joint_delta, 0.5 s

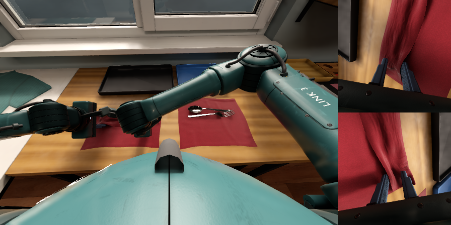R joints 88 -2 -104 108 -128 90 23, 390 83 29, 56 0 -83, 83 3 56, 27. L joints 70 77 -90 142 39 -69 -13, 384 261 31, 55 -1 -83, -83 -3 -55, 30. Torso joints 310. Base. Head 0 52. Camera 105 0 432, 62 0 -78, 0 -100 0

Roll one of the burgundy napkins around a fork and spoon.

R484506541517580508489503 L518514517521623456464501 B500500500 E500500
